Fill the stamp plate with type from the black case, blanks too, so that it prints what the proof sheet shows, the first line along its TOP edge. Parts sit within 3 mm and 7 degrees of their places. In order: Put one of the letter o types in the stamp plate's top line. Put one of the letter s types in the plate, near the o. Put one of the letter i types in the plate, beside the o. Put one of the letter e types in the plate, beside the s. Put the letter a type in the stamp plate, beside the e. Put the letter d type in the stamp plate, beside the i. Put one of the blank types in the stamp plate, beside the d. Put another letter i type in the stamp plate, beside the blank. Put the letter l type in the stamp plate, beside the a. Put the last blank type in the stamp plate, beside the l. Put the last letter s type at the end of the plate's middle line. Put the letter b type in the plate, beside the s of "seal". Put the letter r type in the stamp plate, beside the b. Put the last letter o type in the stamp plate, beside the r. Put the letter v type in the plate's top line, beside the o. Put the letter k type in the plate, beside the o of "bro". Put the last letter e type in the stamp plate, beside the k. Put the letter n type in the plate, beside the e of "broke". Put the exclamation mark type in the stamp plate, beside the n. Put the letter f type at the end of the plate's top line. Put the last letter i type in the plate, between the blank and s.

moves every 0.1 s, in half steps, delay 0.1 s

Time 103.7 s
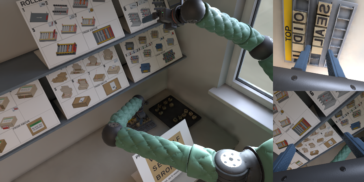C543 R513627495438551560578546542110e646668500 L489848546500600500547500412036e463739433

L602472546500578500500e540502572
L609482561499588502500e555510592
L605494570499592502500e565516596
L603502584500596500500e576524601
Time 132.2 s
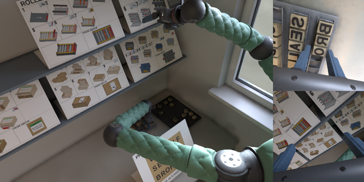C543 R513627496438551560578546542110e646668499 L500857541500600500555500417036e464743434

hold
L502486497e507496515
L504476498e505492511
L507462500500504500500
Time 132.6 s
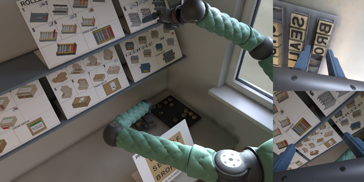C543 R513627496438551560578546542110e646668499 L500855541500600500555500417036e464742434

L516456501500508500500
L536450511499522502500
L563454522499538502500
L595460535500556500500e534496563
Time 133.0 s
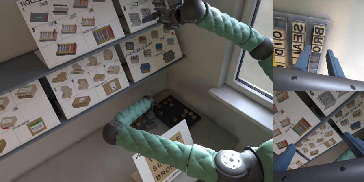C543 R513627495438551560578546542110e646668499 L506847543500600500545500411036e463738434

L620472542500570500500e548498582
L635484548500580500500e558504592
L638494550500584500500e567516596
L638500550500586500500e575520596
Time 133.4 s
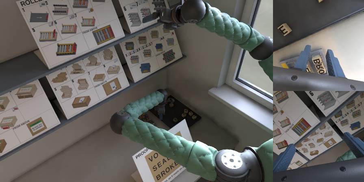C543 R513628496438551560578546542110e646668499 L530842552500600500494500400036e471737448

L639506548500586500500e582518596
L634514545500582500500e587524592
L624518542502576501500e587532582
L604522536502564501500e580530570
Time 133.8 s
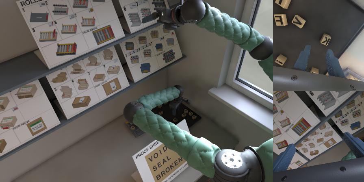C543 R513627496438551560578546542110e645668499 L559845563500600499437499422036e487739467

L579524526500548500500
L546516515501528498500
L523508506501514498500
L504502501
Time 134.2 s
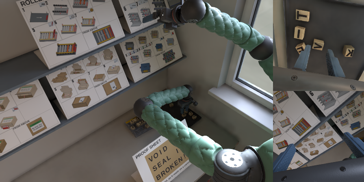C543 R513627496438551560578546542110e645668499 L573850568500600500416500445036e499743478

hold
hold
hold
hold
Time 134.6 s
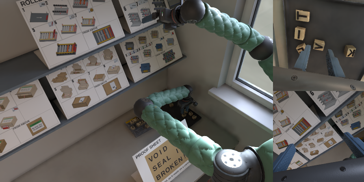C543 R513627495438551560578546542110e645668499 L574850568500600500416500446036e500744478

hold
L503510495
L502524494
L502530494500498500500
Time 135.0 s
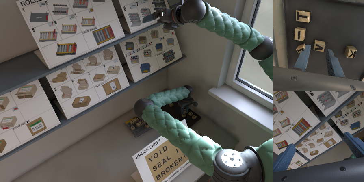C543 R513627496438551560578546542110e645668499 L574852568500600500416500446036e500744479

L502526497
L504518498
L504512498502500501464
hold
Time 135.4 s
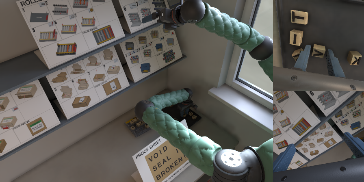C543 R513627496438551560578546542110e645668499 L574858568500600500416500445036e501748479

hold
L501496498
hold
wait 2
L501486498e510502507
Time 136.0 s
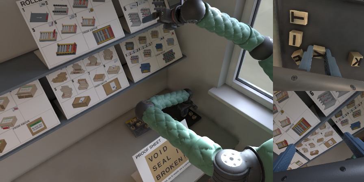C543 R513627496438551560578546542110e645668499 L574859568500600500416500445025e501749479

L502476497e509494508
L502460497
L500450497499498502500
L488442499499492502500
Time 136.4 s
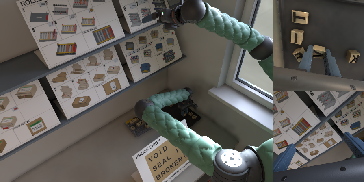C543 R513628496438551560578546542110e645668499 L574855568500600500416500445025e501746479

L472446498498482499500
L442456499500464500500e473488479
L416468498500450500500e466490472
L395484497500436500500e460500463
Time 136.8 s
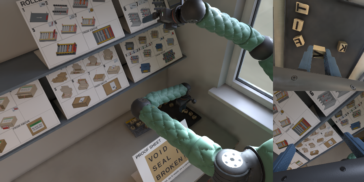C543 R513627496438551560578546542110e645668499 L567844568500600500425500434025e495740475

L382492498500428500500e460508460
L376496499500424500500e465508463
L376496499500424500500e470510467
L376498499500424503500e475510470
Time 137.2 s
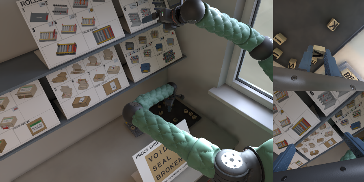C543 R513628496438551560578546542110e645668499 L542842568500600500468500405025e485739465

L375504498500424503500e478516472
L377508498500426500500e483518476
L389510498500432500500e492520487
L407512496500444503500e497520491
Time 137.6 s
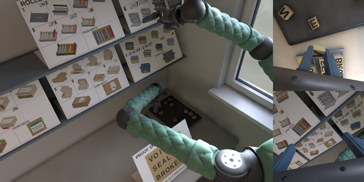C543 R513627496438551560578546542110e646668499 L515844568500600500523500403025e478739456

L432512496500456503500e503524500
L460508499502474501500e509520511
L483504500500488500500
L496498499500496500500
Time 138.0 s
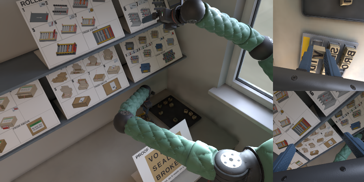C543 R513628496438551560578546542110e646668499 L499847568500600500554500416025e475741453

L502498497
L502496497
hold
L501498498
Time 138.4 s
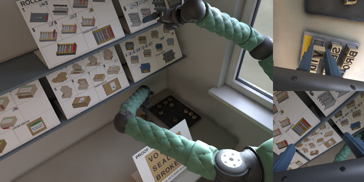C543 R513627496438551560578546542110e646668499 L498848568500600500555500417025e475741453

L503508500
L504518501
L503524500
L501524498
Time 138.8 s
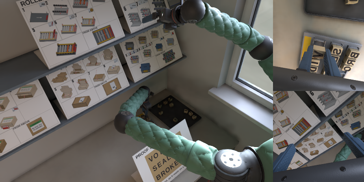C543 R513627495438551560578546542110e646668499 L498849568500600500555500417025e476743454

L502522497
L504516498
L504508498
L502504497500498500511
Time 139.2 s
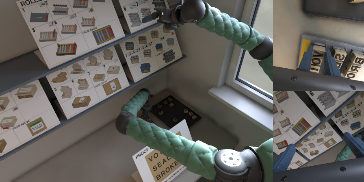C543 R513627496438551560578546542110e646668499 L498855568500600500555500417025e477745454

hold
hold
L501496498
hold
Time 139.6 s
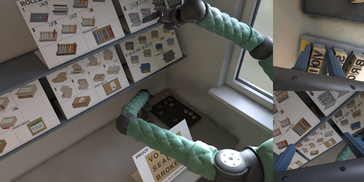C543 R513627496438551560578546542110e646668499 L498857568500600500556500417036e477746455

hold
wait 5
L504486498
L504476498
L507464497e508492510
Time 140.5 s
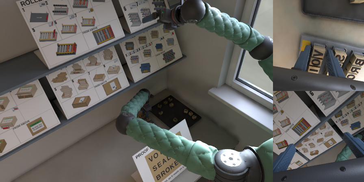C543 R513627496438551560578546542110e646668499 L498856568500600500556500417036e477746454

L516454494
L538450490500498500500
L561452486500494500500
L590462480500492500500e511490515
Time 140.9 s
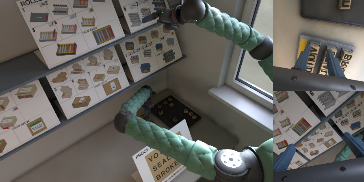C543 R513627496438551560578546542110e646668499 L504847567500600500557500418036e475741453

L613472474500492500500e517492524
L629488473499492502500e526502533
L633506470499490502500e533514540
L631514472500490500500e536516542
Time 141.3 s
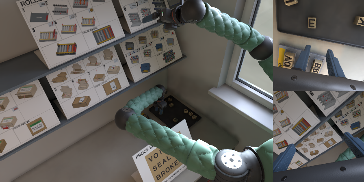C543 R513627496438551560578546542110e646668499 L528843562499600500562501421036e477738456

L622520472498490499500e537524541
L599522477498492499500e537530538
L577524480e533526533
L547518489501498498500
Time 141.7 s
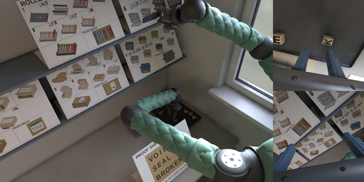C543 R513627496438551560578546542110e645668499 L551848557499600500567500426036e483740463

L523510494
L509502497500498500500
hold
hold
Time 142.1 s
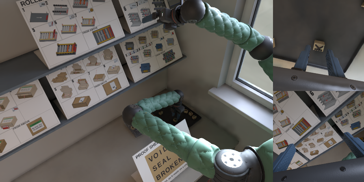C543 R513627495438551560578546542110e645668499 L556850557500600500568500427036e485742465

hold
L502510497
L503524495
L503530495
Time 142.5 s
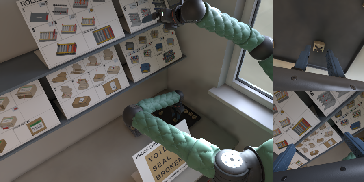C543 R513627496438551560578546542110e645668499 L556852556500600500568500427036e486743465

L501528498
L501520498
L502510497500500500464
L502502497
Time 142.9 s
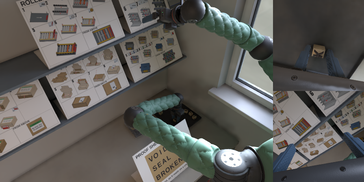C543 R513628496438551560578546542110e645668499 L556858556500600500568500427036e487746466

hold
hold
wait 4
L501498498
hold
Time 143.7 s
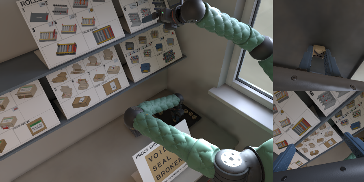C543 R513627496438551560578546542110e645668499 L556859556500600500568500427025e487747466

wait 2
L501488498
L501476498e504492505
L502460497
L502450497500498500500
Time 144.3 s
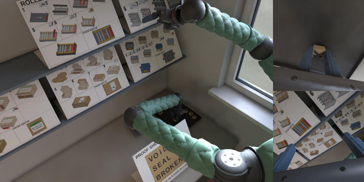C543 R513628496438551560578546542110e645668499 L556857556500600500568500427025e486745466

L496444495500490500500
L487446494500478500500
L474456489500456500500e484486484
L459468486500438500500e480490479
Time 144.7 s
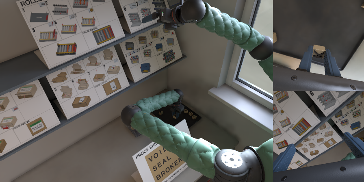C543 R513627495438551560578546542110e645668499 L554846556500600500574500432025e483741463

L449482482500422500500e476502471
L442492479500412500500e476510468
L439496479500408500500e477510470
L437498478500406500500e479508471
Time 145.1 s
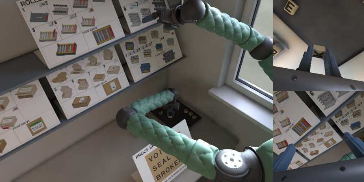C543 R513627496438551560578546542110e645668499 L543842552500600500598500481025e477738456

L438498477499408502500e478510468
L437496478499406502500e480510469
L439496479500406500500e482512470
L439496479502406501500e480506466
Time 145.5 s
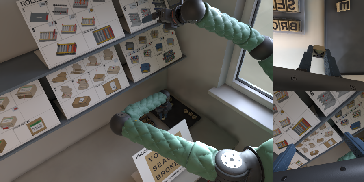C543 R513628496438551560578546542110e646668499 L529843548500600500588500548025e471738447

L439496479502406501500e483508471
L437496478500406500500e483508469
L439498479500406500500e487510474
L439502479500406500500e486510471
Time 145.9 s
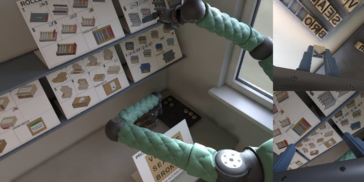C543 R513627496438551560578546542110e646668499 L516843544500600500536500593025e465738438

L440508478502410501500e488508475
L444512478502416501500
L455514484500430500500
L468512487500448500500
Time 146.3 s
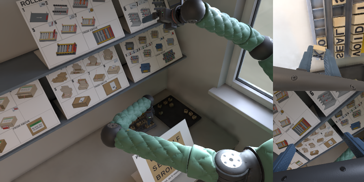C543 R513627496438551560578546542110e646668499 L502845540500600500470499595025e461739430

L481508492500468500500
L492504494500484500500
L500502497
hold
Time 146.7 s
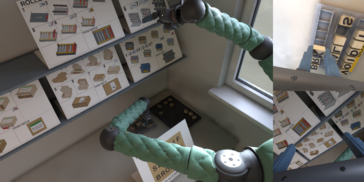C543 R513627496438551560578546542110e646668499 L497848538500600500446500584025e460741427

hold
hold
L501506498500498500500
L500518500
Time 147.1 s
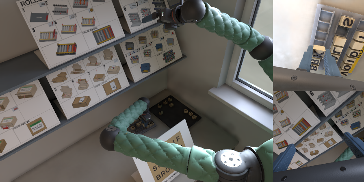C543 R513627496438551560578546542110e646668499 L497848538500600500445500584025e460741427

L502524501e513514524
L502524501
L503520500
L502516497
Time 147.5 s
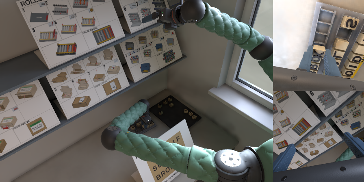C543 R513627496438551560578546542110e646668499 L496854539500600500444500583025e461742429

L502510497
L502506497502500501511
hold
hold
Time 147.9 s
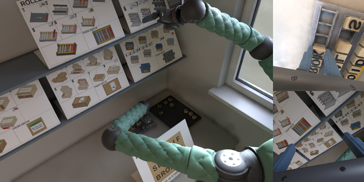C543 R513627495438551560578546542110e646668499 L496857538500600501445500583028e462744430

hold
L504494498
hold
hold
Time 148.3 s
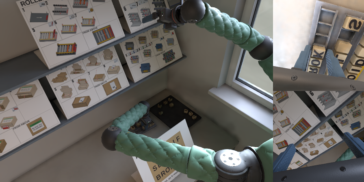C543 R513628496438551560578546542110e646668499 L497856539500600501444499583036e462744430

hold
hold
L502488497
L504478498
L506466502500504500500
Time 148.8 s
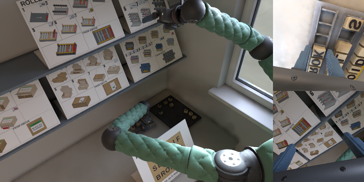C543 R513627496438551560578546542110e646668499 L497856538500600501444499583036e462744429

L510456507500508500500
L522450520499522502500
L537452538499540502500e523492550
L554462559500558500500e536496571
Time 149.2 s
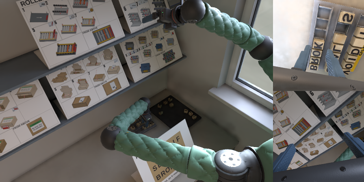C543 R513627495438551560578546542110e646668500 L499848541500600500451500587036e462741430

L565474572500572500500e547504586
L575488581500584500500e559516597
L578502584500588500500e569522604
L577514583500586500500e576530601
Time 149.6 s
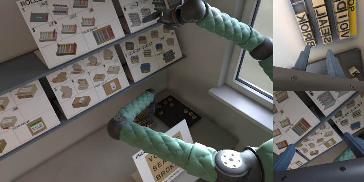C543 R513628496438551560578546542110e646668499 L511843556500600500500500600036e470740445

L573520577500582500500e577532593
L560522561502568501500e570532578
L542520544502548501500
L526512526502530501500
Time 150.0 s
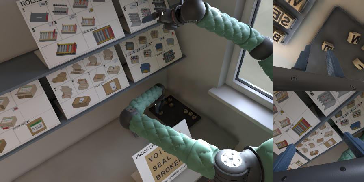C543 R513628496438551560578546542110e645668499 L525847571500600499552500586036e483744462

L514510512500514500500
hold
hold
L502496497502500501500
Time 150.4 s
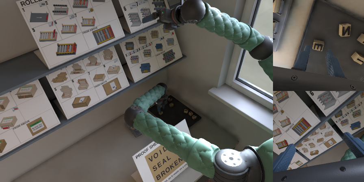C543 R513627495438551560578546542110e645667499 L530851576500600499567500574036e487746466

hold
hold
L500508500
L498522499500502500500
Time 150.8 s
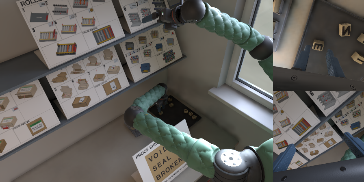C543 R513627496438551560578546542110e646668499 L530851576500600500567500574036e487746466

L500528497
L501524498
L504520498
L504512498500500500464
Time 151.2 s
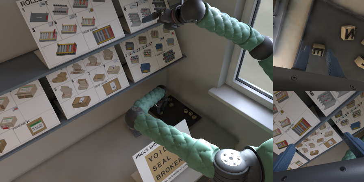C543 R513627496438551560578546542110e645668499 L529856576500600500568500573036e488750467

hold
hold
hold
hold
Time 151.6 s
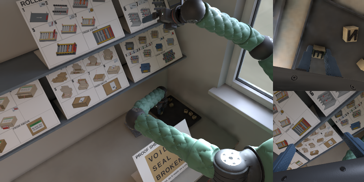C543 R513627496438551560578546542110e646668499 L529859576500600500568500573027e489751467

hold
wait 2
L502486497
L502474497e509496511
L501460498e506488509
